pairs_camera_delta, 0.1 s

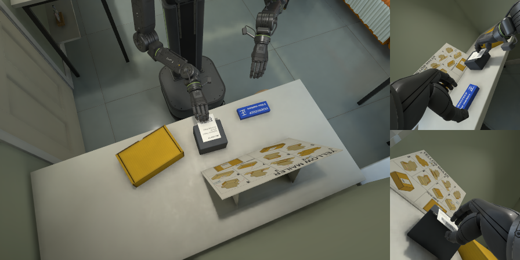R 42 -54 996, 18 90 39, 19 36 -91, 21, tips 13 23 105, 17 56 105, 3 57 105, -10 57 102, -23 58 92. L 248 -252 1018, -5 68 73, 17 -72 68, 53, tips 13 -6 104, 17 -72 106, 3 -72 105, -11 -72 102, -23 -74 91. Base. Camera 1740, 0 -39 -92

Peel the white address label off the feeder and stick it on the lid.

R: position x=+0 y=+0 z=+0 grip=-8 thumb thumb_x=+0 thumb_y=+5 thumb_z=-1 index index_x=+0 index_y=-2 index_z=+0 middle middle_x=+0 middle_y=+0 middle_z=+0 ring ring_x=+0 ring_y=-1 ring_z=+0 little little_x=+0 little_y=+0 little_z=+0 | L: position x=+0 y=+0 z=+0 grip=-1 thumb thumb_x=+0 thumb_y=+0 thumb_z=+1 index index_x=+0 index_y=+0 index_z=+0 middle middle_x=+0 middle_y=+1 middle_z=+0 ring ring_x=+0 ring_y=+0 ring_z=+0 little little_x=+0 little_y=-1 little_z=+0 | base forward=+0 left=+0 turn_left=+0.0
